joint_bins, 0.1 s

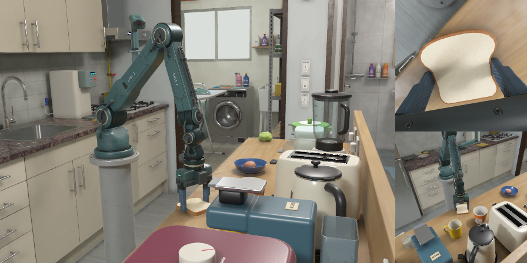R joints 34 41 129 0 11 17, 288 -191 14, 0 0 -100, 77 64 0, 82. Camera 301 -1339 483, 0 98 -20, 100 -1 -2

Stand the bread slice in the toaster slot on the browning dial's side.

135 128 128 128 128 126 190
